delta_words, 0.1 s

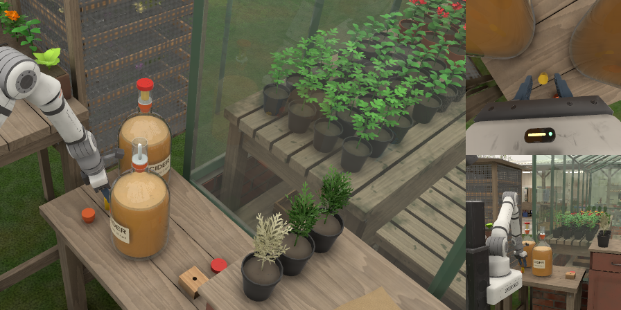R -251 1297 1224, 28 95 11, 35 0 -94, 46. Camera 1369, 7 67 74, 99 -11 0

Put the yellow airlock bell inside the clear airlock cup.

R down 2
